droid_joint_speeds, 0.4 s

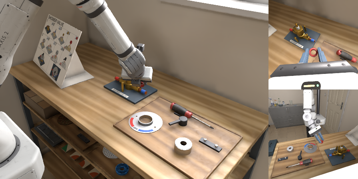R joints 18 32 117 89 32 49, 632 -62 138, 58 36 -73, 54 -84 1, 30. Torso joints 526. Base. Camera -15 -664 639, 61 60 -52, 70 -72 -1

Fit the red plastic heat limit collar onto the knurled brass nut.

[-0.44, 0.04, -0.29, -0.15, -0.15, 0.45, 1.00, 0.000, 0.000, 0.000, 0.000]
